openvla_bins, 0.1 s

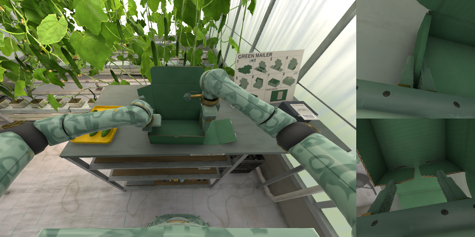R 120 13 554, 0 66 76, -3 -75 66, 76. L -127 30 592, 1 22 98, 100 1 -1, 8. Base. Head 0 49. Camera 513, 0 -66 -75

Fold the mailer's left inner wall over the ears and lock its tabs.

128 128 128 128 128 128 176 127 130 131 128 126 132 20 128 128 128 128 128
